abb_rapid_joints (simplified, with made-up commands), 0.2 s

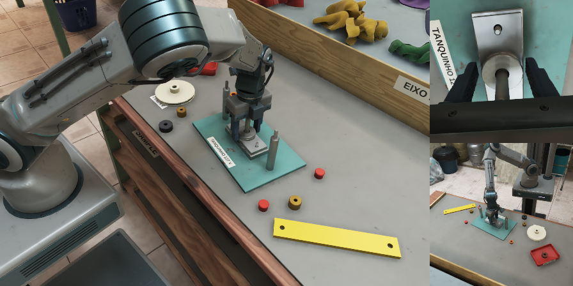R joints 59 52 55 104 -53 54 -53, 538 -172 56, 0 0 -100, 96 -28 0, 60. Torso joints 494. Base. Camera 14 -579 661, 50 50 -70, 71 -70 0
MoveAbsJ [58.6,51.7,55.2,104.1,-52.5,54.0,-53.3], v10, fine, tool0;
g_MoveTo 59.6;
Set_torso [494.0];
Set_base [0.0,0.0,0.0];

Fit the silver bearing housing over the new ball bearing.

MoveAbsJ [58.6,51.8,55.3,104.0,-52.4,54.1,-53.4], v10, fine, tool0;
g_MoveTo 66.4;
